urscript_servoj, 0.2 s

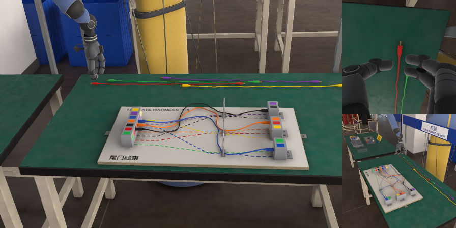R joints 57 101 -141 130 -8 -34 -49, 58 -548 49, 0 0 -100, -70 71 0, 24, tips 0 -24 158, 15 23 160, -15 23 160. Torso joints 940. Base. Camera 1666 -1317 882, -68 51 -52, 62 78 -6
servoj([1.0002, 1.7629, -2.4691, 2.2637, -0.1332, -0.5891, -0.8521])
rq_move(214)
set_thumb([0.000, -0.024, 0.158])
set_index([0.015, 0.023, 0.160])
set_middle([-0.015, 0.023, 0.160])
set_torso([0.940])
set_base([0.000, 0.000, 0.0000])

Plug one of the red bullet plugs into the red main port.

servoj([0.9768, 1.7519, -2.4555, 2.2599, -0.1208, -0.5882, -0.8492])
set_thumb([0.000, -0.024, 0.159])
set_index([0.015, 0.022, 0.160])
set_middle([-0.015, 0.023, 0.161])
set_torso([0.939])
set_base([0.000, 0.000, 0.0001])
